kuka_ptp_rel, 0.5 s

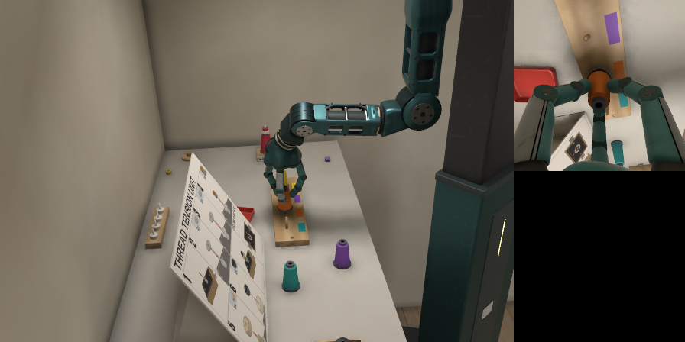R joints -49 -8 102 -29 -66 -132, 314 196 79, 0 0 -100, -99 -11 0, 25, tips 0 -21 152, 18 10 152, -17 10 152. Torso joints 835. Base. Camera -592 1023 822, 68 -55 -48, -66 -75 -6

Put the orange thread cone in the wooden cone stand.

PTP_REL {A1 -0.01, A2 0.39, A3 -3.78, A4 -0.82, A5 2.94, A6 1.85}
GRIP(10.4)
SET_thumb({thumb_x 0.0, thumb_y -10.3, thumb_z 5.6})
SET_index({index_x 13.8, index_y 7.3, index_z 8.5})
SET_middle({middle_x -12.5, middle_y 7.1, middle_z 7.5})
